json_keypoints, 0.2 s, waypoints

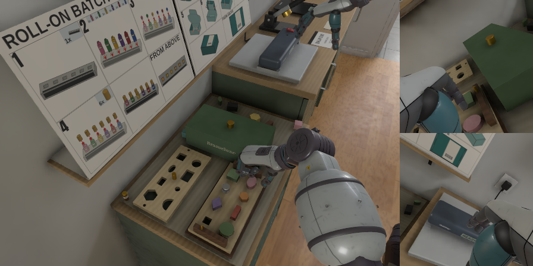R 631 -346 283, 4 0 -100, 100 -2 4, 119, tips 21 -14 152, 30 130 154, 6 130 155. L 561 195 72, 4 0 -100, -98 -18 -4, 32, tips 21 -20 153, 22 -90 155, 9 -54 92. Camera 357 695 783, 45 -55 -70, -79 -62 -2
{"right": {"points": [627.1, -346.1, 403.4, 562.0, -344.8, 281.0, 700.9, -346.9, 286.0], "thumb": [21.3, -13.6, 151.9], "index": [29.9, 129.6, 153.6], "middle": [5.8, 130.3, 154.5]}, "left": {"points": [556.1, 194.8, 191.6, 536.0, 190.2, 70.6, 586.7, 199.6, 72.8], "thumb": [21.0, -19.9, 153.4], "index": [21.9, -89.8, 154.6], "middle": [8.6, -54.0, 91.6]}}

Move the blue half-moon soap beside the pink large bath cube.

{"right": {"points": [627.1, -345.9, 403.3, 562.0, -344.6, 280.9, 700.9, -346.8, 285.9], "thumb": [21.2, -13.5, 151.9], "index": [30.0, 129.5, 153.6], "middle": [5.7, 130.2, 154.5]}, "left": {"points": [557.4, 187.5, 222.6, 539.5, 186.6, 101.7, 585.9, 189.5, 103.7], "thumb": [21.1, -25.9, 153.4], "index": [21.7, -90.1, 154.6], "middle": [8.6, -54.4, 93.0]}}
